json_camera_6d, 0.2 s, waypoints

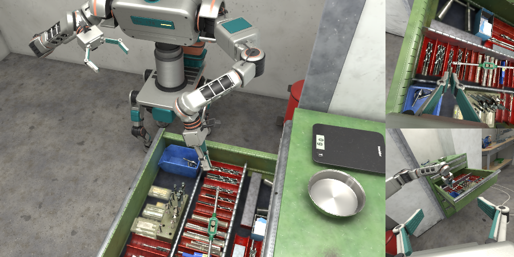R -328 -277 1454, 69 69 -21, -70 57 -42, 144. L 55 142 1364, 29 85 44, -30 52 -80, 8. Camera 1879, -2 -69 -72
{"right": {"position": [-0.328, -0.277, 1.454], "rotation": [0.167, -0.438, -0.883, -0.703, 0.575, -0.418], "gripper": 0.144}, "left": {"position": [0.055, 0.142, 1.364], "rotation": [0.908, -0.099, -0.408, -0.302, 0.520, -0.799], "gripper": 0.008}}

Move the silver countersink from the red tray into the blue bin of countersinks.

{"right": {"position": [-0.328, -0.277, 1.454], "rotation": [0.167, -0.438, -0.883, -0.703, 0.575, -0.418], "gripper": 0.144}, "left": {"position": [0.023, 0.122, 1.378], "rotation": [0.909, -0.105, -0.403, -0.295, 0.522, -0.800], "gripper": 0.000}}
